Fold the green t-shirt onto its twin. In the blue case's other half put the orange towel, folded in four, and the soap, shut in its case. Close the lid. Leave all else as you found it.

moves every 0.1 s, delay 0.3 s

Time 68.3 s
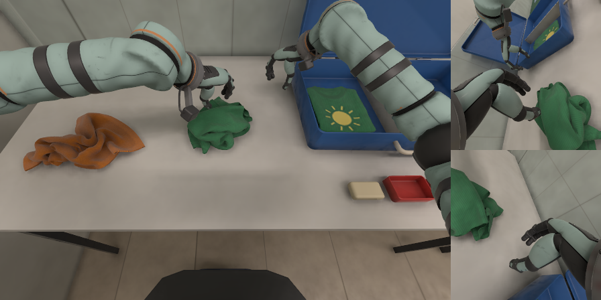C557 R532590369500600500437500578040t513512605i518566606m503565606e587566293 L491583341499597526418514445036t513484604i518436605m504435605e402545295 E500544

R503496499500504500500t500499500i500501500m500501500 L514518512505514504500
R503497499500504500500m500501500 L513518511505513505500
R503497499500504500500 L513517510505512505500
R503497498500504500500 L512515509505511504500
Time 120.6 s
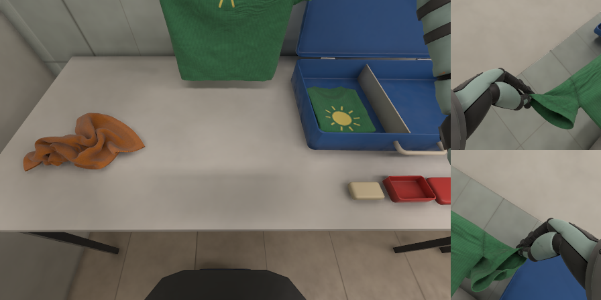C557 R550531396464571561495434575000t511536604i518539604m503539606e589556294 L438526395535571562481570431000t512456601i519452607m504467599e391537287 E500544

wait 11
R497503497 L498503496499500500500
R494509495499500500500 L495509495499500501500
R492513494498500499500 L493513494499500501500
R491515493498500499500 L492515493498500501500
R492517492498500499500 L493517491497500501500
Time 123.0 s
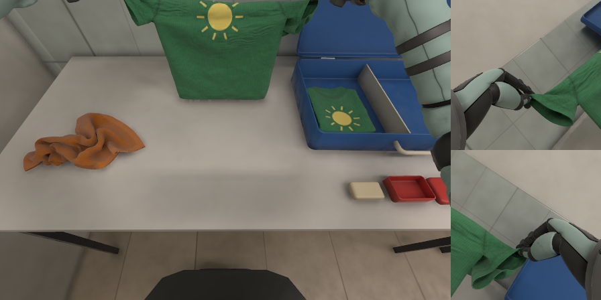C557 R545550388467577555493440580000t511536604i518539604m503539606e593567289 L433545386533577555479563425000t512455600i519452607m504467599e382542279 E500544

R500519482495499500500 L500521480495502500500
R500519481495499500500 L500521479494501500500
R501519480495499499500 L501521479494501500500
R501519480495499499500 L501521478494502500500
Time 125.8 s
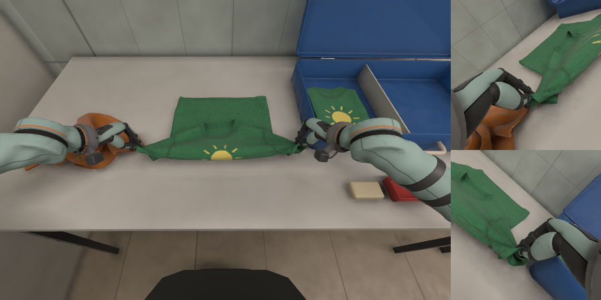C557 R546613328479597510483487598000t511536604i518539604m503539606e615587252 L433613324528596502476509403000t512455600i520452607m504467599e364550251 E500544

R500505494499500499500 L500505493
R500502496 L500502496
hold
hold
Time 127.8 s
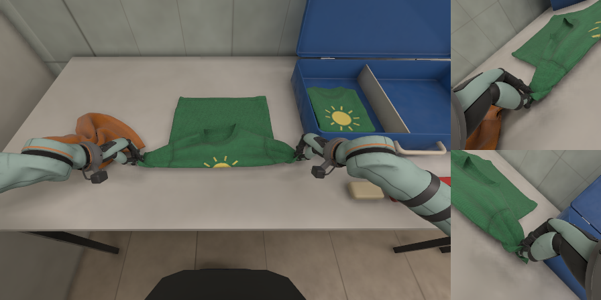C557 R546619323481598506483490598000t511536604i518539604m504540606e615588250 L433619318526596501476507403000t512455600i520452607m504467599e364551250 E500544

Ri499515500m500514500 Lt499526503i499490499
Rt500494500i499505499m500506500 Lt499511500i499496499
Rt500499500 Lt499502500
Rt500501500 Li500501500
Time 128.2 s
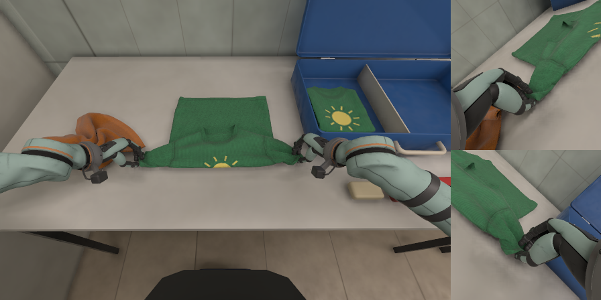C557 R546619323481598506483490598023t513521604i518557606m503556606e615588250 L433619318526596501476507403022t514477605i518441606m503445605e364551250 E500544

Rm500499500 Lt500498500
R501497499 L500498499
R502495499 L498495498
R503493498 L496492498
R503489497 L495489498
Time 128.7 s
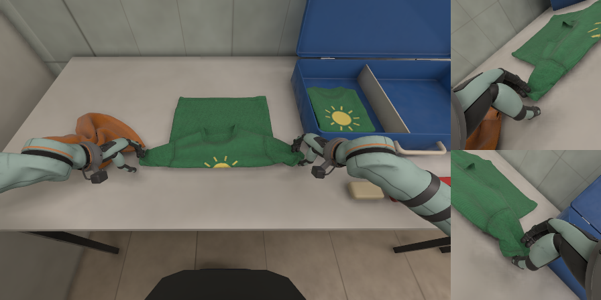C557 R546619323481598506483490598029t513519604i518560605m503560605e615588250 L433619318526596501476507403031t513483605i517439605m503440605e364551250 E500544

R504486497 L494486498
R504484497 L495484498
R502482497e503494503 L497482499
R499478497 L499478499
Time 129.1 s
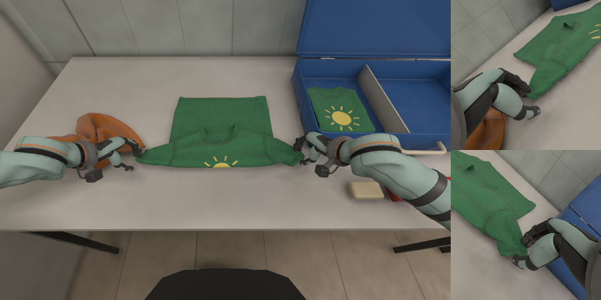C557 R547615323481598507483490598028t513519604i518560605m503559605e617585250 L431615318526597501476507403030t513482604i518439605m503439605e363547248 E500544

R496475498 L501475499
R495476498 L502477499
R497482498 L501482499
R498491499
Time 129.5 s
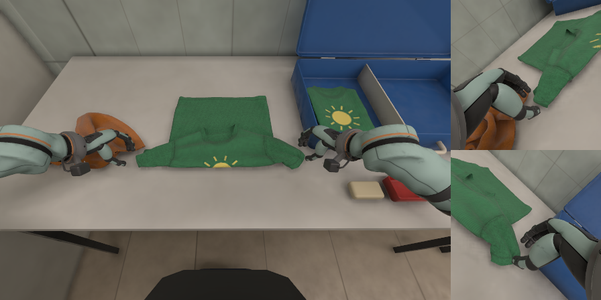C557 R547607322481598507483490598028t513519604i518560605m503559605e618580252 L430607318526597501476507403030t513482604i518439605m503439605e363540246 E500544

L501497499
hold
hold
R492498504500500499500t500498500i500502500m500502500 L500496500500501502500t500501500i500499500m500499500
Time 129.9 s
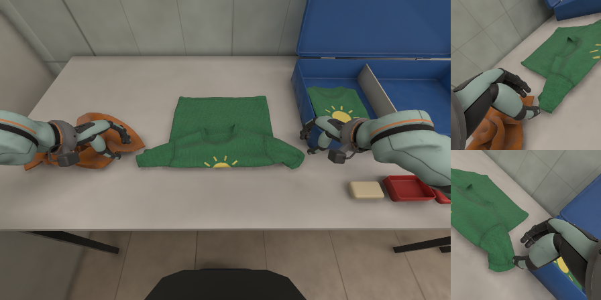C557 R546601322481598507483490598028t513519604i518560605m503559605e618578255 L431601318526596501476507403030t513482604i518439605m503439605e363537245 E500544

R483497510500499498500 L500493502500501503500
R476498515499498497500 L500492504500501504500
R471498518499498496500 L501491505500502505500
R467497520499498496500 L501489505500502506500
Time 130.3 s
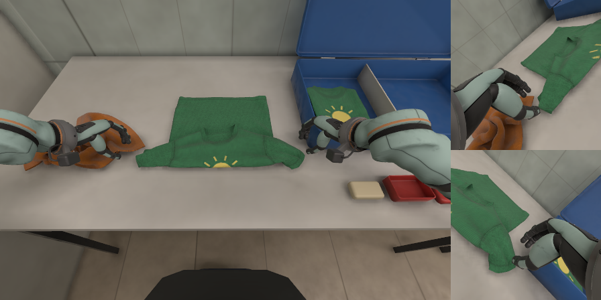C557 R543601323482598506482490598030t513518604i518561605m503560605e615579260 L431600318524597500475507403031t513482604i518439605m503439605e363537246 E500544

R464497521499498495500 L501487505501502506500
R462497522499498495500 L501487505501502507500
R462497523499498496500 L501487505500502507500
R464497522499498496500 L501488505500502506500
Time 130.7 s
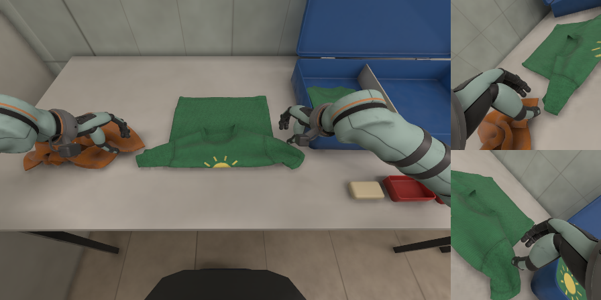C557 R528601333489599503478494597032t513517604i518562605m503561605e602580276 L431596321515599500472504404032t513483604i518438605m503438605e364537249 E500544

R466497520499498496500 L502489505500502506500
R471497518500498496500 L502489504501502505500
R476497515500499497500 L501491503501502504500
R483498510500499498500 L501493502500501503500
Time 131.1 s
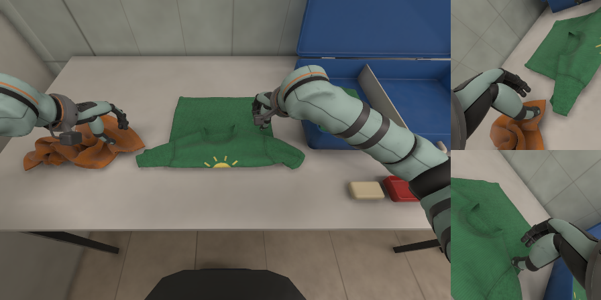C557 R514600342495600501475498597032t513517604i518562605m503561605e584578289 L431592323506600500469502405032t513483604i518438605m503438605e366537253 E500544

R490498506 L501495501500500502500
R496498502
R500499499500500500500
hold
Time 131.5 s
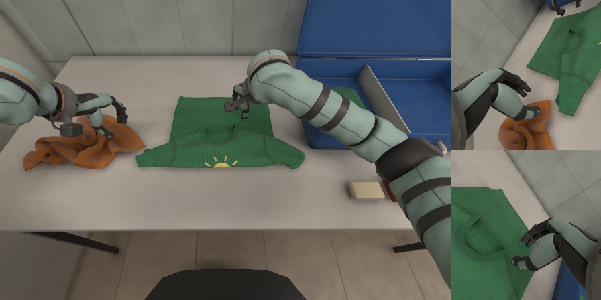C557 R504600348500600500473500596032t513517604i518562605m503561605e575576294 L431589325501600500467500406032t513483604i518438605m503438605e367537254 E500544

R501498499
L501498499
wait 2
R502498499
hold
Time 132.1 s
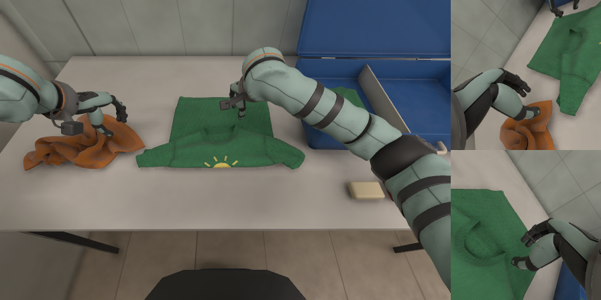C557 R503600349500600500473500596032t513517604i518562605m503561605e574576294 L431588325500600500467500406032t513483604i518438605m503438605e366537255 E500544

hold
R501499499
hold
R500499499499498500500t500501500i500499500
R499498499498494498500t500506500i500497500m500498500
R498498500497491497500t500502500i500499500
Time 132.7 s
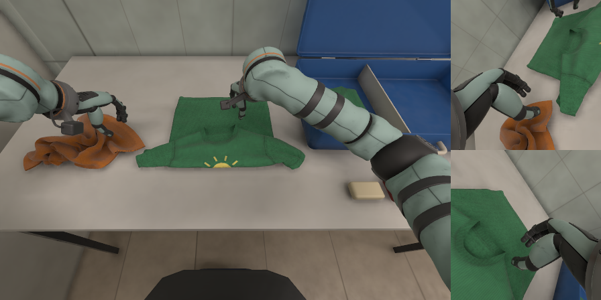C557 R503600349500600500473500596032t513517604i518562605m503561605e574576294 L431588325500600500467500406032t513483604i518438605m503438605e366537255 E500544

R498499500496490497500t500503500i500499500
R498500499496489496500t501510498i500494499m500496499
R498500499496488496500t500501500i500500501m500499500
R498500499496488496500t500506499i500496500m500497500
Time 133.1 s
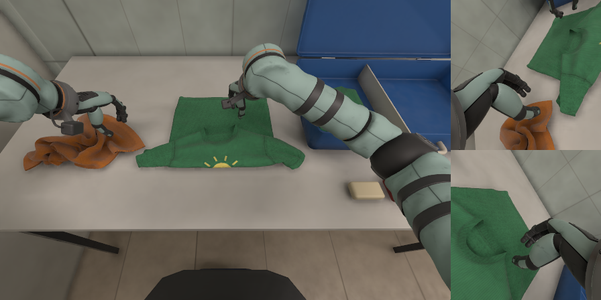C557 R503600349504600496464505593027t513520604i518560605m503560605e573574295 L431588325500600500467500406032t513483604i518438605m503438605e366537255 E500544

R498501499495487495500t499495501i500502500m500501500
R498502499495486495500m500501500
R497501499495486495500t500495501
R498502499495486495500
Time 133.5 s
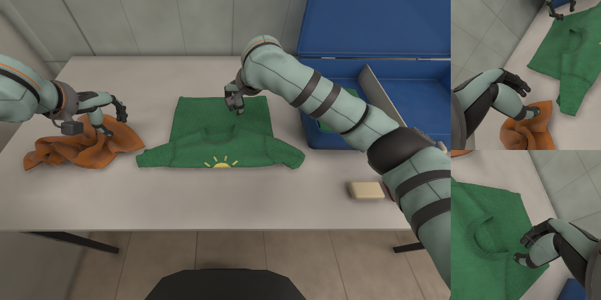C557 R502601349512599491448514584020t513525604i518557605m503557605e570572297 L431588325500600500467500406032t513483604i518438605m503438605e366537255 E500544

R498502499495486495500
R498502499495487496500
R498503499495487496500i500500501
R498503498495487495500
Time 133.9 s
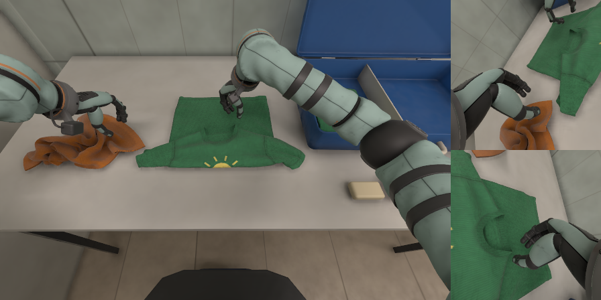C557 R501602348523596487432525569026t513520604i518559605m503559605e566570299 L431588325500600500467500406032t513483604i518438605m503438605e366537255 E500544

R498503498495488495500
R498504498496488496500
R499504498496489496500
R499504498496490497500
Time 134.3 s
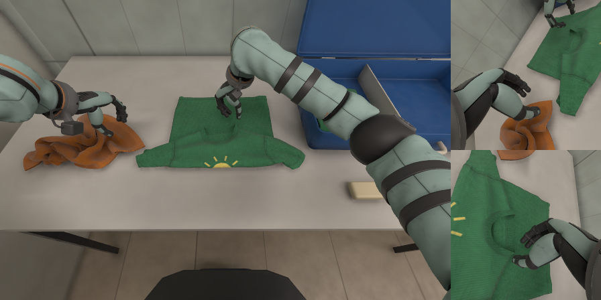C557 R500604348533593484422536552027t513520605i518559606m503559605e560568300 L431588325500600500467500406032t513483604i518438605m503438605e366537255 E500544

R499504498497491497500
R499504498498493497500
R500504498498494498500
R501504498498495499500
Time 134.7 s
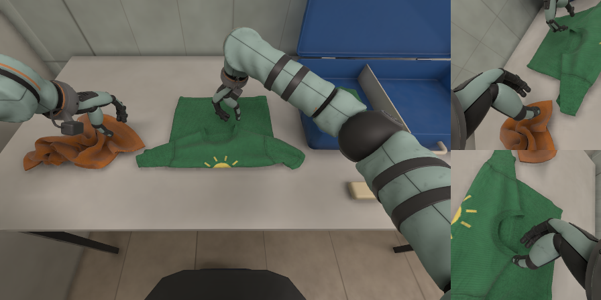C557 R499607348540590485417543536026t513520605i518559606m503559605e555567300 L431588325500600500467500406032t513483604i518438605m503438605e367537255 E500544

R500504498499497499500
R501506499
R502508498
R504510497
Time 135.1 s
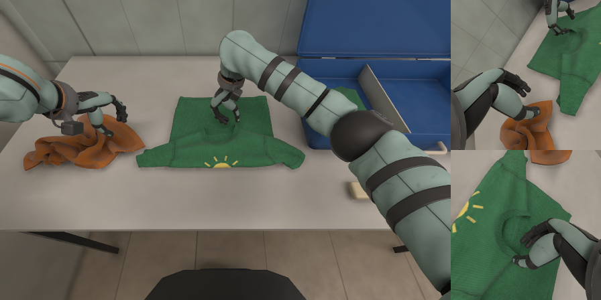C557 R499609348544588485416547527026t513520605i518559606m503559605e552568300 L431588325500600500467500406032t513483604i518438605m503438605e367537255 E500544

R505511498
R505511498
R505508497
R504504498t500505500i500493500m500495500
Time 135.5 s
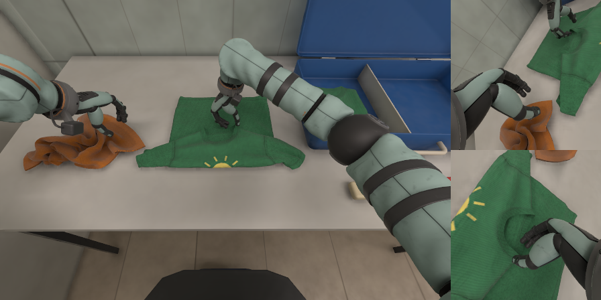C557 R500615347545588486416547527026t513520605i518559606m503559605e553570299 L431588325500600500467500406032t513483604i518438605m503438605e367537255 E500544

R504501498
Rt500505500i500493499
R502498498t500505500m500495500
R502498498t500505500i500495500m500495500
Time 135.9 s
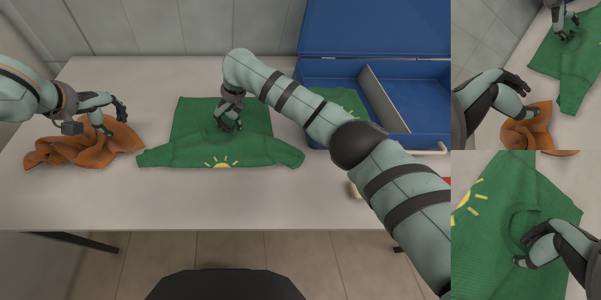C557 R501618347545588486416547527022t513522605i518556606m503557605e554572299 L431588325500600500467500406032t513483604i518438605m503438605e367537255 E500544

Ri500496500m500495500
Rt500505500i500496500m500495500
Rt500505500i500494500m500495500
Rt500505500m500495500
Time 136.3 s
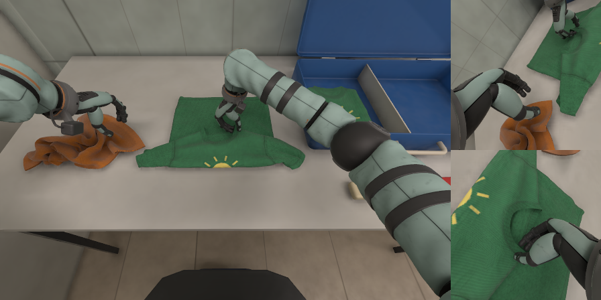C557 R502618347545588486416547527010t513527605i518550605m503551605e555573299 L431588325500600500467500406032t513483604i518438605m503438605e367537255 E500544

Rt500505500i500494500m500495500
Rt500505500i500494499m500495500
Rt500505500i500494498m500495500
Rt500507499m500494499
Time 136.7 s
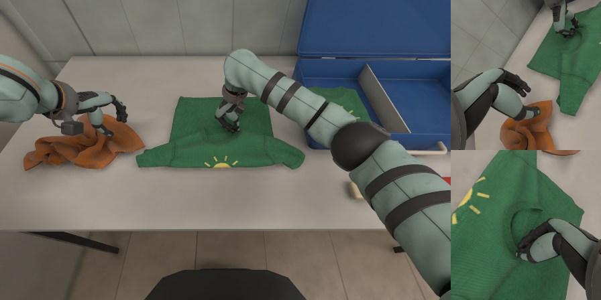C557 R501618347545588486416547527000t513533605i518544606m503545605e555573299 L431588325500600500467500406032t513483604i518438605m503438605e367537255 E500544

Rt500508498m500498499
Rt502516494i499492496m501495497
Rt503524491i498487494m501493496
Rt503525489i497486493m501491495
